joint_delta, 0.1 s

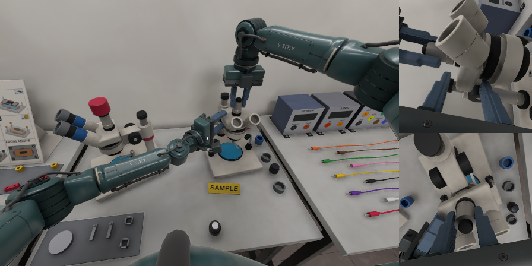R joints 100 27 -95 62 -82 93 -141, 591 -196 1005, 2 0 -100, -8 -100 0, 27. L joints 57 13 -81 80 -50 -17 18, 580 -145 949, 64 -77 2, 3 0 -100, 44. Torso joints 366. Base. Camera 113 -10 1302, 75 -9 -65, -12 -99 0

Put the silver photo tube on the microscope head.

R501499495498505498759474 L500500499500501500500500
